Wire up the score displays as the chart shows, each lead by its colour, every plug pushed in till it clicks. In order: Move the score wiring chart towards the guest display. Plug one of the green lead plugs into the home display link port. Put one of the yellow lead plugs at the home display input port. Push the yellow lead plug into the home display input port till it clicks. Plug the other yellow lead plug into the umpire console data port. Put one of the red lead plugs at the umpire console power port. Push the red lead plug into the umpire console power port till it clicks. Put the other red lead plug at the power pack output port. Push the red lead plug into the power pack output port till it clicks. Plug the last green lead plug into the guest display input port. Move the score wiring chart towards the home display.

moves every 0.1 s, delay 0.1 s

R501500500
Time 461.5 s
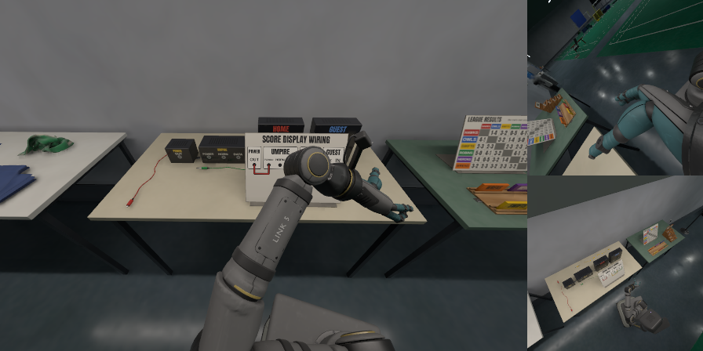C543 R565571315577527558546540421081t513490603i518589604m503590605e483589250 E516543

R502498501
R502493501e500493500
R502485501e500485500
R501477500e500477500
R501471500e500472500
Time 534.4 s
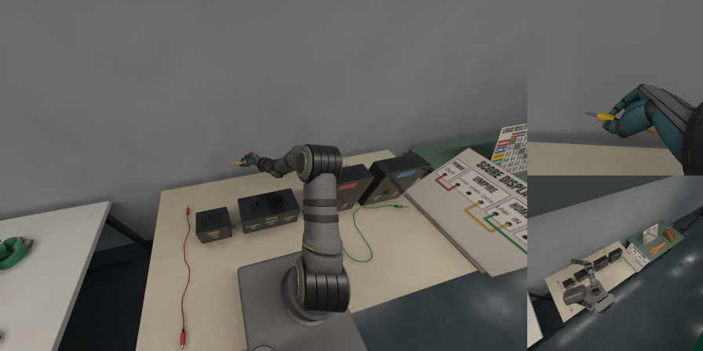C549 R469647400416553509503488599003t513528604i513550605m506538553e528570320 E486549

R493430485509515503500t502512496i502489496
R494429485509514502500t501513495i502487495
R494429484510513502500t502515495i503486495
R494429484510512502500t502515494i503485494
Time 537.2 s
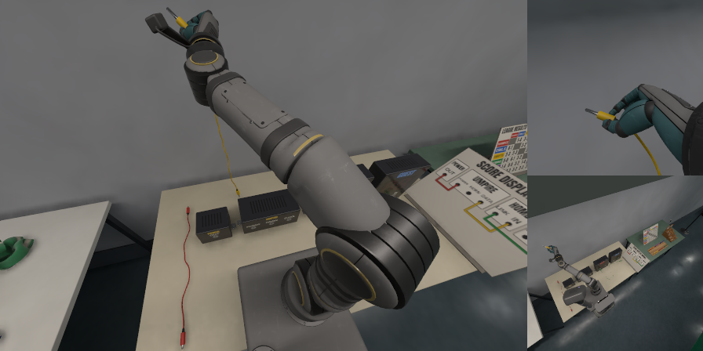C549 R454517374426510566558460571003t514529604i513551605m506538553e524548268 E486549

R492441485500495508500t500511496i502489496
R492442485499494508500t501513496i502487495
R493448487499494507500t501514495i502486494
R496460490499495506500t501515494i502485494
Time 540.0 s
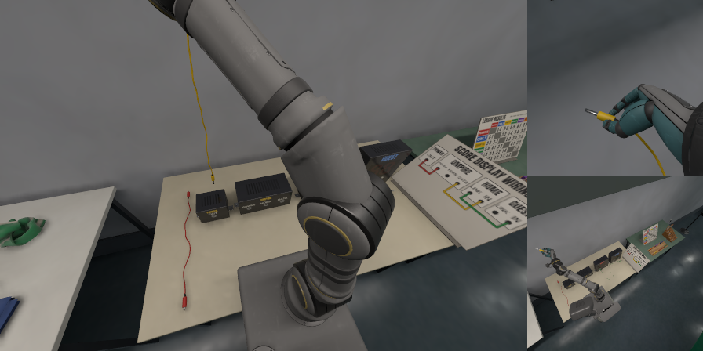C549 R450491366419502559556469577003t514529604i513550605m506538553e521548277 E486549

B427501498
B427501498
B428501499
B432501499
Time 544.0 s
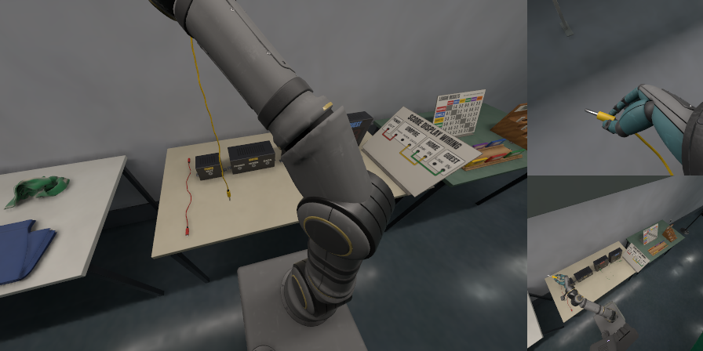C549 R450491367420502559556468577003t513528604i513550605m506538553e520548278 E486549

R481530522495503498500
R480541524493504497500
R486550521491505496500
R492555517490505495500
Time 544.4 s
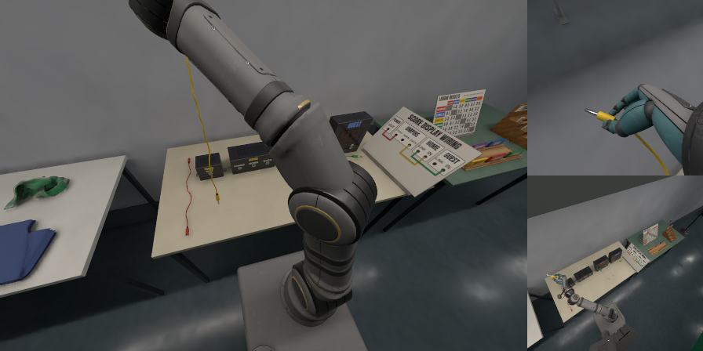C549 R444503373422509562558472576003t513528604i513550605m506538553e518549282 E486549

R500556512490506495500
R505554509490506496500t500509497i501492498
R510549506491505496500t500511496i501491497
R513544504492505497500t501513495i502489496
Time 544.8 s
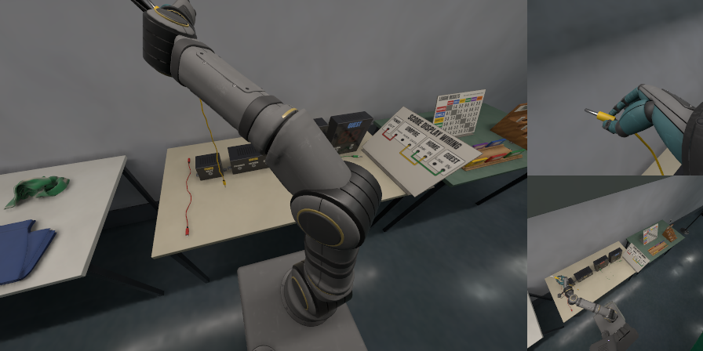C549 R444521377427519565562477575003t513529604i513550605m506538553e519549280 E486549

R517540503494504497500t501513495i502487495
R519538502495504498500t502514495i503485494
R522536503495504498500t502515495i503484494
R524536503495504498500
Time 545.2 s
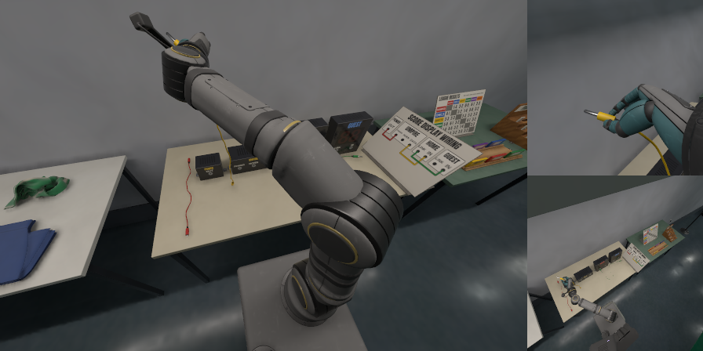C549 R450534378430525567564480574002t513529604i514550605m506538553e522548274 E486549

R527536505495504498500t502515494i502485494
R530536506495505498500
R535537507494505498500
R539539508494505498500
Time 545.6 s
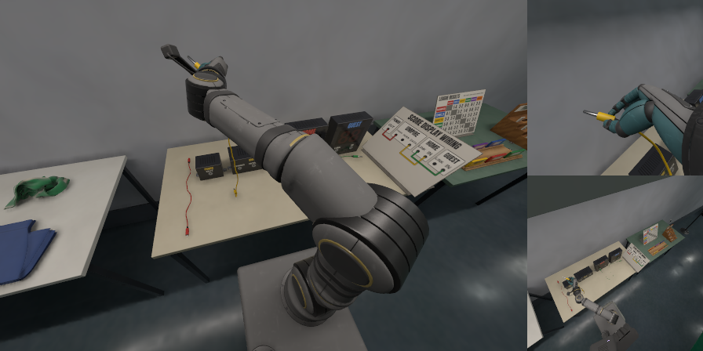C549 R459546379434530569568483572002t513529604i514550605m506538553e525548269 E486549

R545541510494506498500
R549543511494506498500
R552543512494507498500
R554545512493507498500
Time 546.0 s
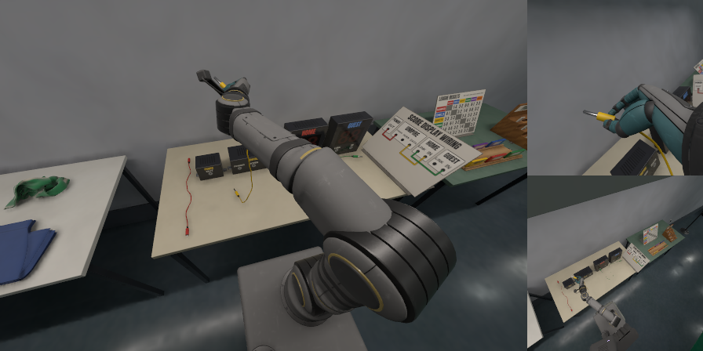C549 R474560382439535571572486568002t513529604i514550605m506538553e526548264 E486549

R554545512493507497500
R555545512494507497500
R555545512494507498500
R555546512494507498500
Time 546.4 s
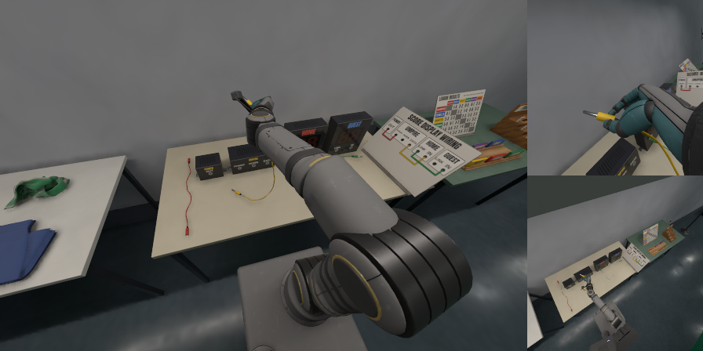C549 R492575386446542573576488563002t513529604i514550605m506538553e527548263 E486549

R553546512494507498500
R553547513494508498500t503515495
R551548514494508498500
R550549516494508499500t503514496i501487495
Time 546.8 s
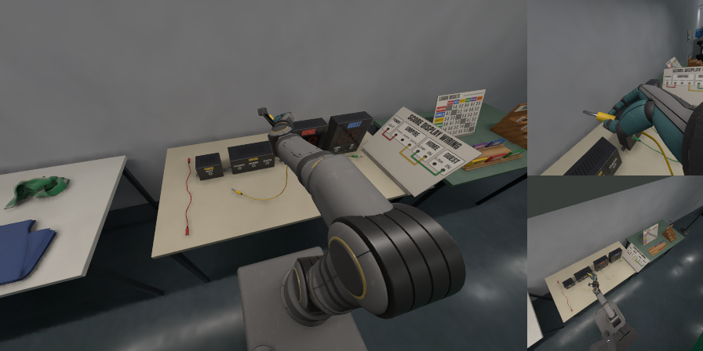C549 R510590390453548574581490557002t513529604i514550605m506538553e527548267 E486549

R548551517494507499500t502509497i500492497
R546552519494507499500t502506498i500494498
R544553521494507498500
R541553523495507498500t501507498i501493498
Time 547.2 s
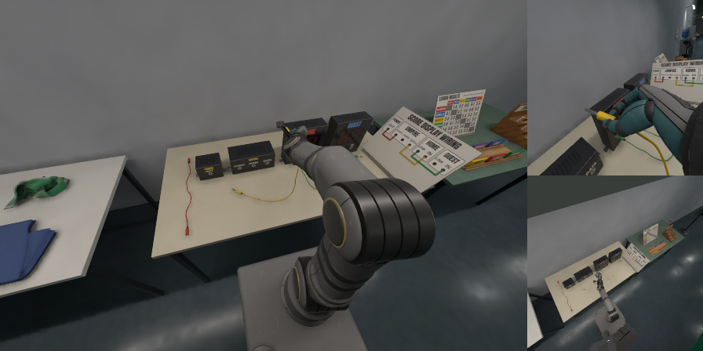C549 R525607396460553574585493552003t515528604i513550605m506538553e527548278 E486549

R540554525495507498500
R538555526495507499500t500509497i501491497
R537556526495507499500t501511496i502489496
R536556526496507499500t501513496i502488496
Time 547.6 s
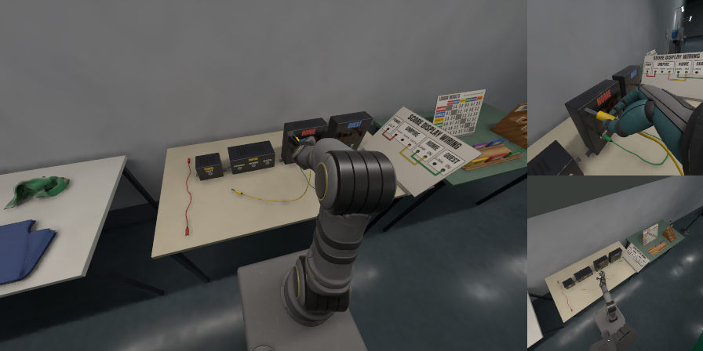C549 R538625404466558574589494545002t515529604i513550605m506538553e528553295 E486549

R536556526496507499500t501514495i503486495
R536556527496507500500t501515495i503484494
R536556527496507500500
R536556526497507500500t501516494
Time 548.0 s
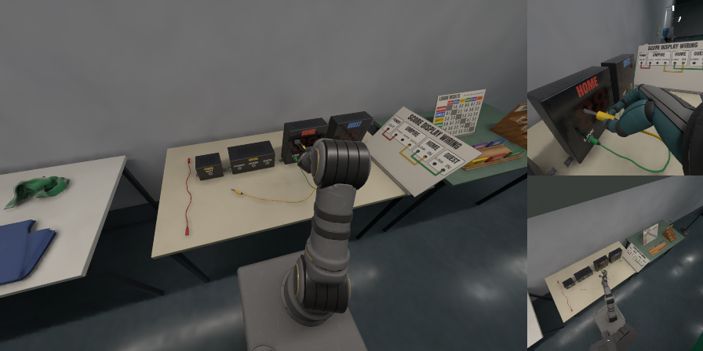C549 R549644413472562573592496539002t514529604i515550605m506538553e532563312 E486549

R536556526497507500500
R536556525498507501500
R535555525498506501500
R533552523498506501500
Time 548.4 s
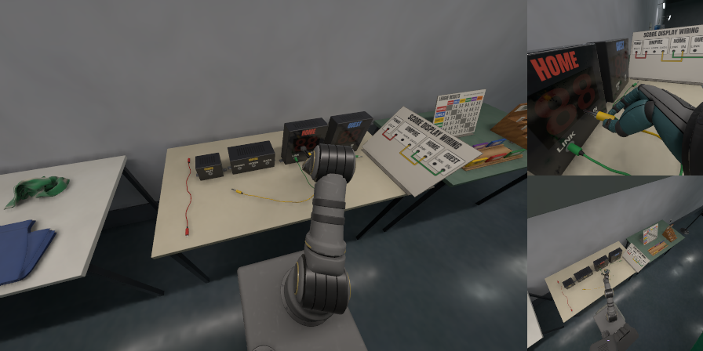C549 R561662421477564573595498532002t514529604i515550605m506538553e537578325 E486549

R529546521499505501500
R524539518499505502500
R517528513
R512519509500503501500
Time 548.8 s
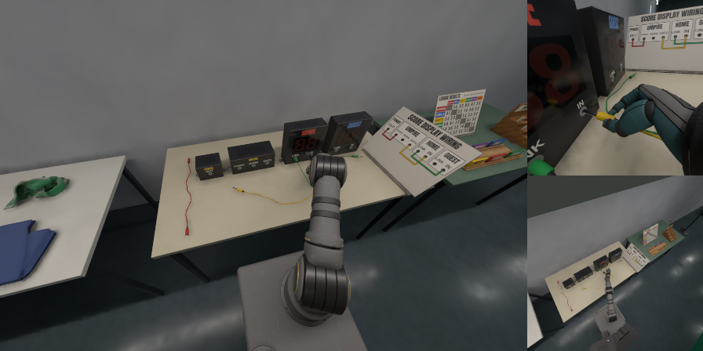C549 R570676427480565573596500527002t514529604i515550605m506538553e540592331 E486549

hold
R503504502t501511497i500489496
Rt501506498i500493497
Ri500493498
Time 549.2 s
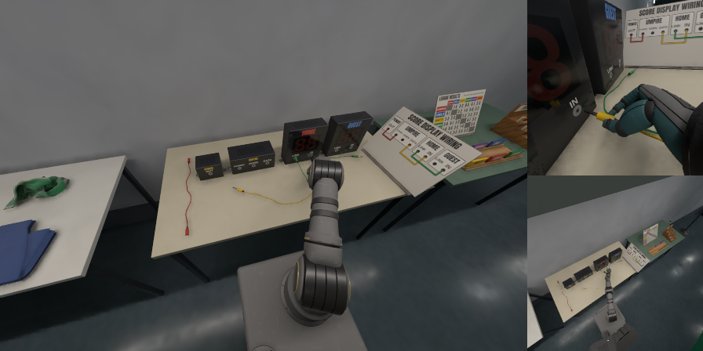C549 R572679428481565574597500525002t514529604i513550605m506538553e540596332 E486549

hold
hold
hold
hold
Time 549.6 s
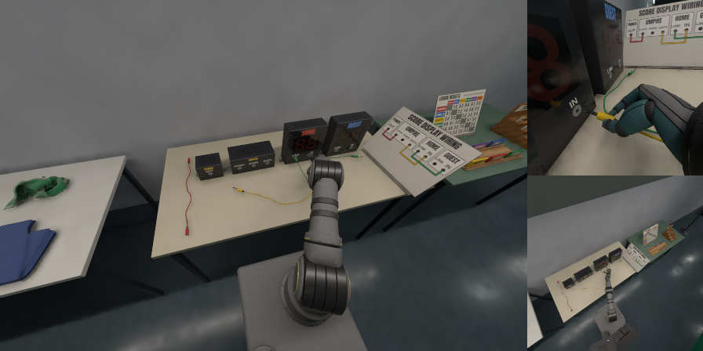C549 R572679428481565574597500525003t514529604i513550605m506538553e540596332 E486549

R499499499
hold
hold
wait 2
R500499503497498499500
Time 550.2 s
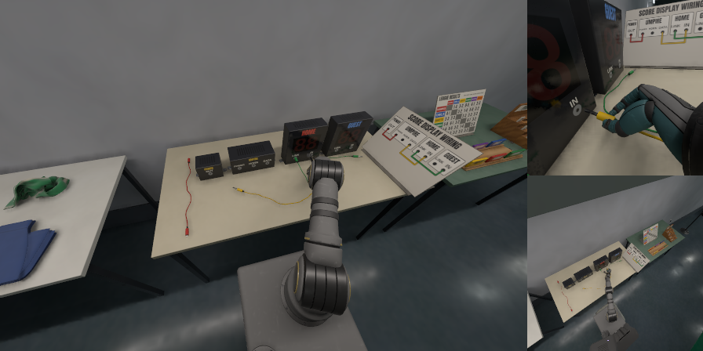C549 R571679428481565574597500525003t514529604i513550605m506538553e540595332 E486549

R499498507495497499500
R499498510493496498500
R497498511494496499500t499507498
R497499510495497499500
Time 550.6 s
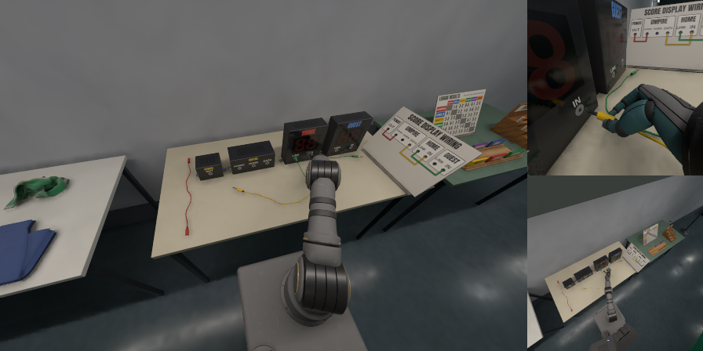C549 R571679431479570569596500529003t514529604i513550605m506538553e537597333 E486549

R497499508
R498499507
R498499506
R499499505
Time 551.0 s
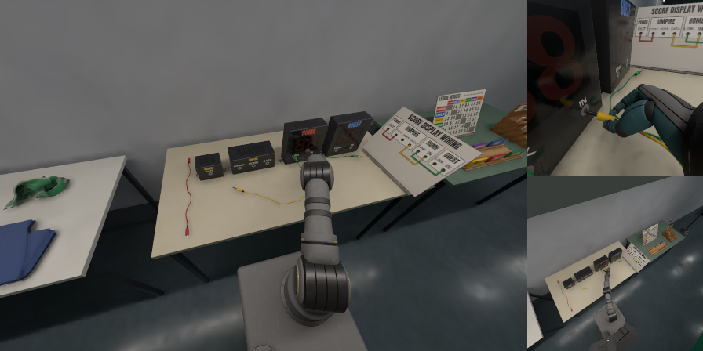C549 R570679433478571567595501530003t513529604i513550605m506538553e534599334 E486549

R499499504
hold
hold
hold
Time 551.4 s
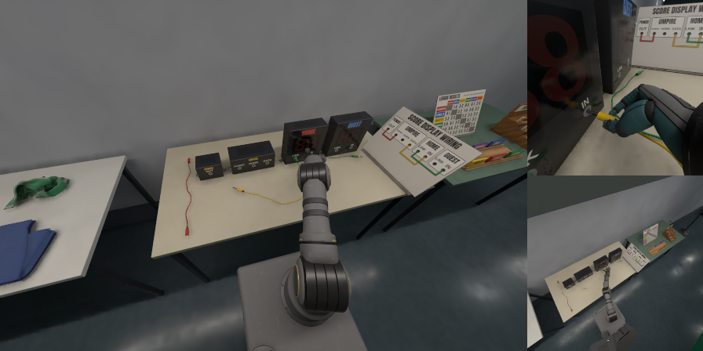C549 R570678434478571567595501530003t513529604i513550605m506538553e533600334 E486549

R499499502t501508498i502490497
R499499504t501513495i502485494
R498500507t501514495i503485494
R498500508t501515495i503485494
R498500508
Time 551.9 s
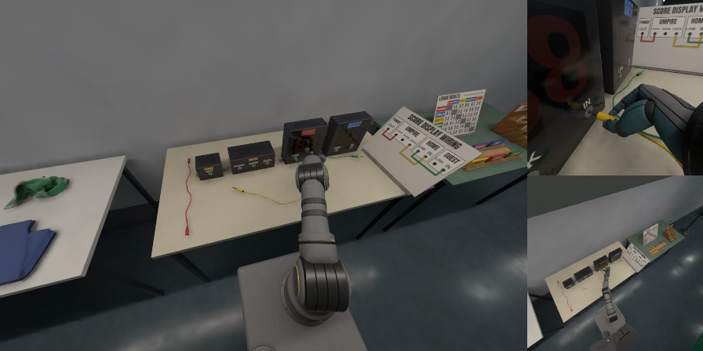C549 R570678435478571567595501530002t514529604i513549605m506538553e531603335 E486549

R497499508t501517494i502483493
R497499508t502520492i503480491
R497500507t503523490i505477489
R498500507t504526488i505475487
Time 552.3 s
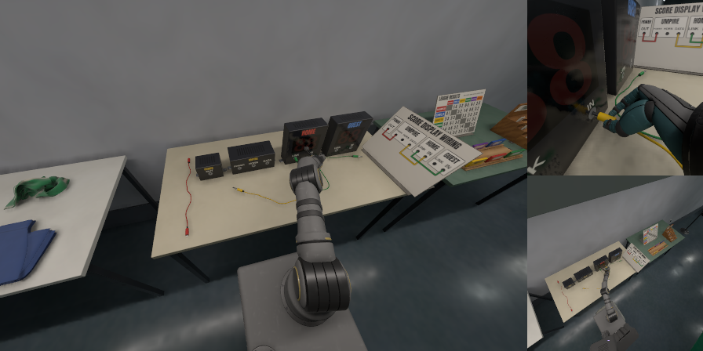C549 R569678438478571567595501530001t513529604i513549605m506538553e527607336 E486549

R497500508t505529486i506472484
R496500509t506532483i507470482
R496501510501499500500
R495501511
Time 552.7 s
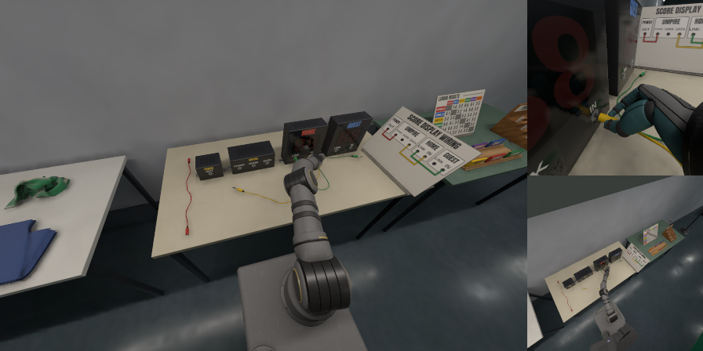C549 R569678439479572567595501530000t511530604i514547604m506538553e524611336 E486549

R496504510t506529484i506473484
R495505510
R496508507t503523487i505480487
R497508504t501519491i503484491
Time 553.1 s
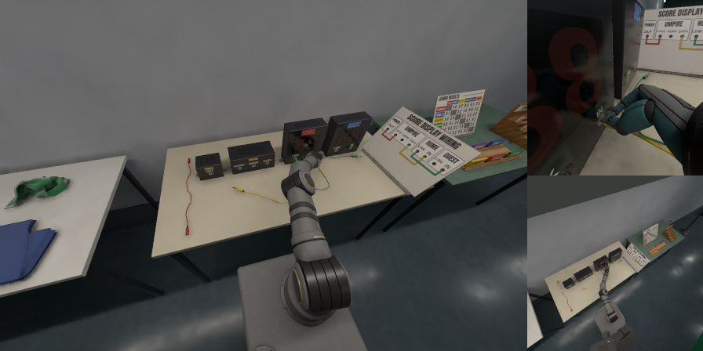C549 R568676442478571567595500531000t514536602i515542603m506538553e523614336 E486549

Rt498495502i499506503m500499510
R500508499i499504503
R501508495i499502503
R503506492i499499501
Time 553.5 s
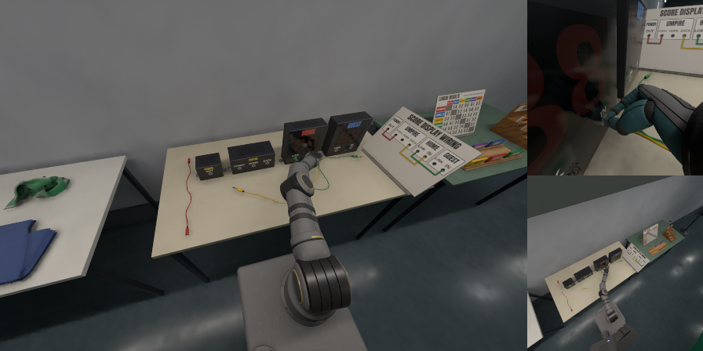C549 R568677443478570568595500531000t513532604i514544604m506536561e524614336 E486549

R503506491t500504499i500497499
R503506491t502518494i503485493m500500498
Rt504528486i505473484m500500497
Rt503527485i506471482
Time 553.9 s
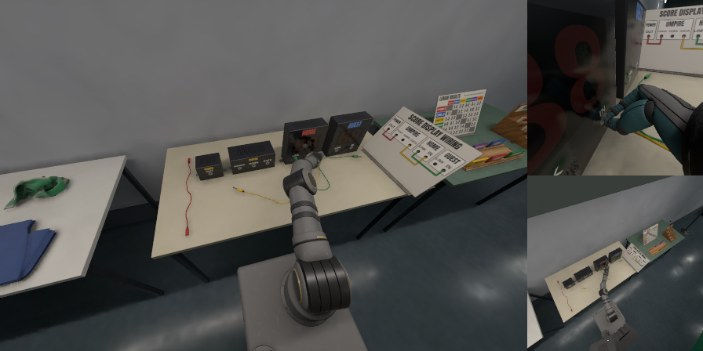C549 R568676441478570568595500531000t513535603i514545606m506537562e526610335 E486549

Ri507470481m500500497
R503506493t503527485
Rm500500497
Rt502522487i504473483m500500499
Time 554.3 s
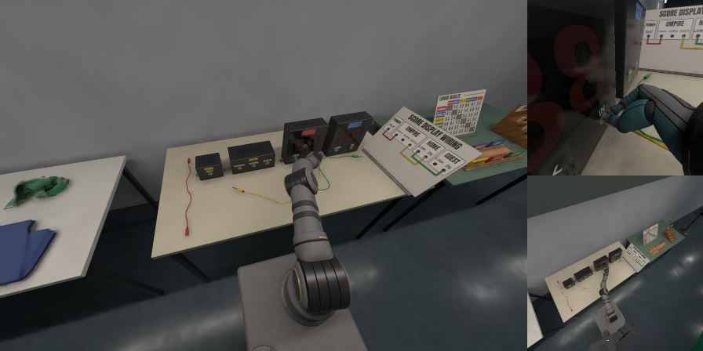C549 R568677441478570568595500532000t515537603i515545606m506537557e526610335 E486549

Rt500508496i502488493m500500502
Rt498490501i499506499m500500504
R503505494498501500500t496484502i497513500m500500505
Rt496484502i495514500
Rt497487501i496511500
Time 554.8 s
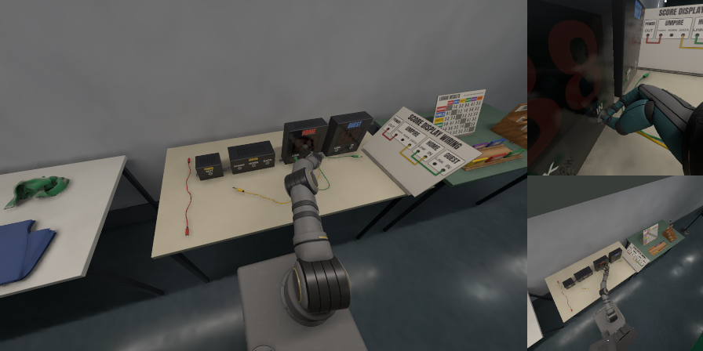C549 R568678440478571567595500531005t514527604i515553605m506537562e525610336 E486549

Rt499495500i498504500
Rt500499500i500499500
Rt500501500i500498500
hold
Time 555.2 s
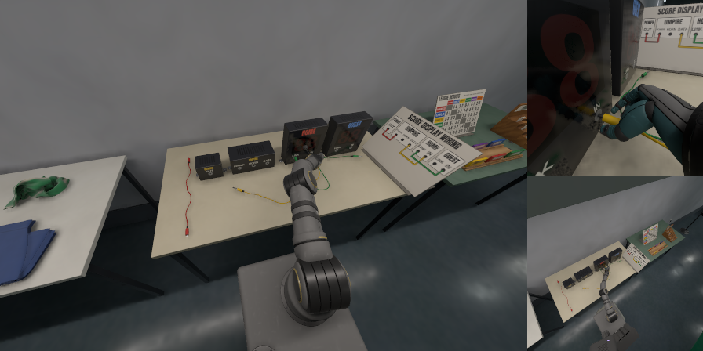C549 R568678440478571567595500531015t513520605i513558605m506537563e525610335 E486549

R501500499
R501500497
R505504492499501500500e516486498
R505504488e531475496
R503500487500500500500e537472495
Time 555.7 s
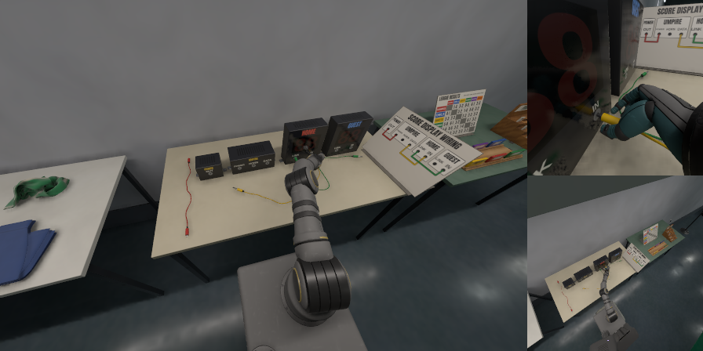C549 R569680438479571567595500530014t513521605i513558605m506537563e529607335 E486549

R500497488e533474492
R498494490
R499497491
R501499493
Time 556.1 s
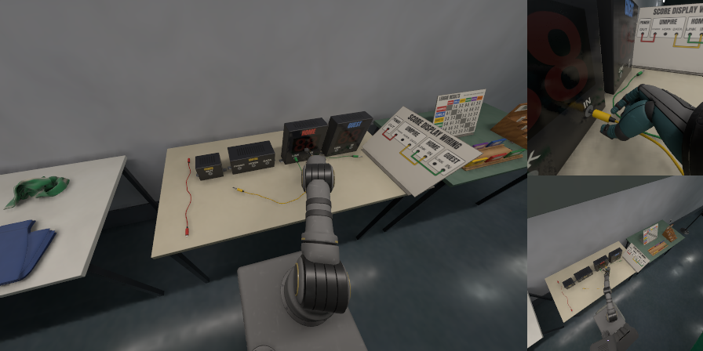C549 R569678434479571567595500530014t513521605i513558605m506537563e538599333 E486549

hold
hold
hold
hold
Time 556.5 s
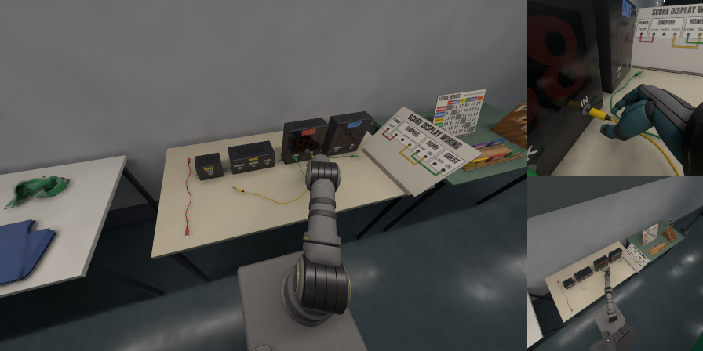C549 R570678433478571567595500531014t513521605i513558605m506537563e539598333 E486549

R499500502
R499500505
R498501508
R498500509
R497500508
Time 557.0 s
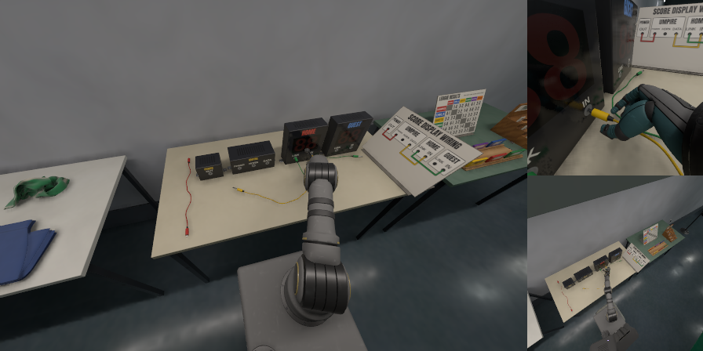C549 R569679435478571567595500531014t513521605i513558605m506537563e537600334 E486549

R498500506
hold
hold
R500499501
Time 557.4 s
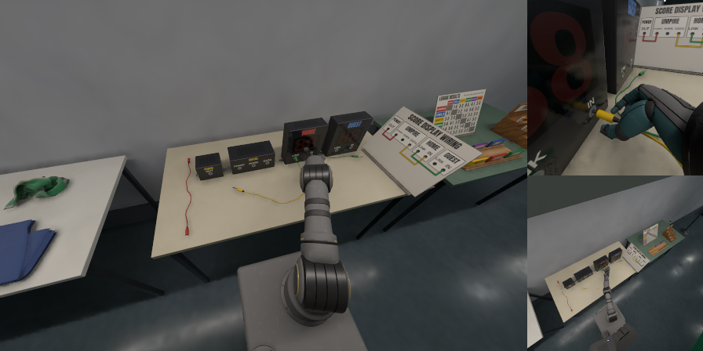C549 R569679436478571567595500531014t513521605i513558605m506537563e535602334 E486549

hold
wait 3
R501500500
hold
hold
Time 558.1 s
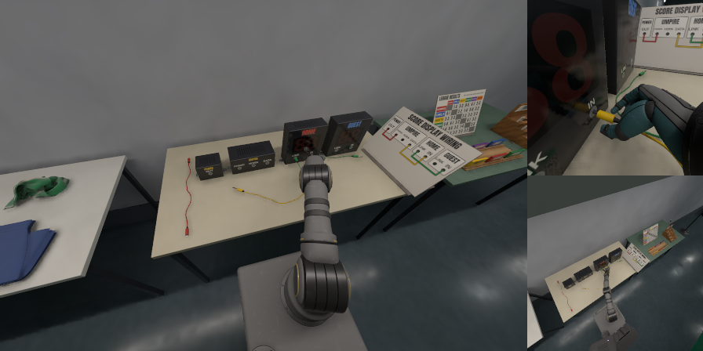C549 R569679437478571567595500531014t513521605i513558605m506537563e535602334 E486549

R501499500
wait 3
Rt500503500i500498500
Rt500505500i500496500
R500500500t500505500i500496500
